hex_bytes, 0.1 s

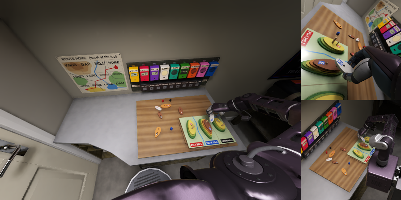R 391 554 332, 0 100 1, -95 0 33, 22, tips 13 21 104, 17 56 105, 4 55 105, -10 52 103, -24 52 92. Base. Head -17 50. Camera 682, 0 77 64, 100 0 0

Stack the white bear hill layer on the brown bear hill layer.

83D81B8058017FD70DE99800800800800800800800800800800800800800800800800800800800800
